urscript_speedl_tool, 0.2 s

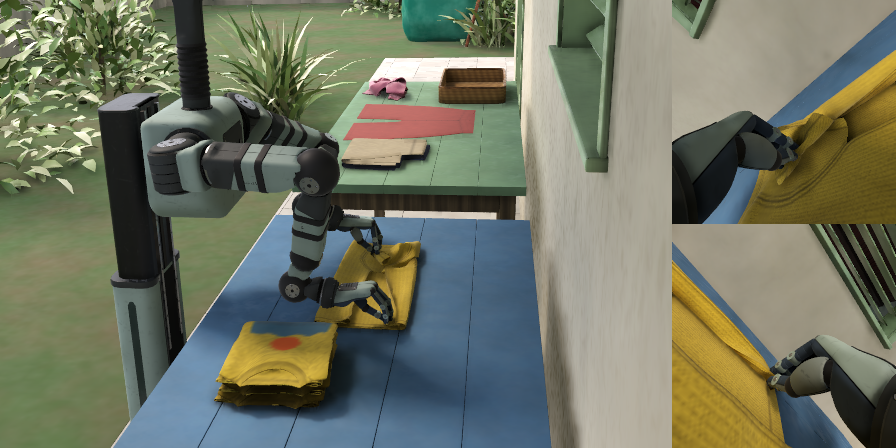R 76 815 1684, 66 74 -10, 74 -67 -12, 0, tips 13 31 105, 19 43 106, 4 43 107, -11 38 102. L 66 802 2022, 43 90 -7, -90 42 -13, 0, tips 11 -36 104, 19 -42 105, 4 -41 106, -11 -38 102. Base. Camera 1640, -1 34 94, 100 4 0

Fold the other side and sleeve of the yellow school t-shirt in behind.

speedl(in_tool([-0.002, -0.002, 0.000, 0.00, 0.00, 0.00]), a=5) # right
rq_move(255) # right
set_thumb([0.000, 0.000, 0.000]) # right
set_index([0.000, 0.000, 0.000]) # right
set_middle([0.000, 0.000, 0.000]) # right
set_ring([0.000, 0.000, 0.000]) # right
speedl(in_tool([-0.001, 0.008, -0.005, -0.03, -0.01, 0.03]), a=5) # left
rq_move(255) # left
set_thumb([0.000, 0.000, 0.000]) # left
set_index([0.000, 0.000, 0.000]) # left
set_middle([0.000, 0.000, 0.000]) # left
set_ring([0.000, 0.000, 0.000]) # left
set_base([0.000, 0.000, 0.00])
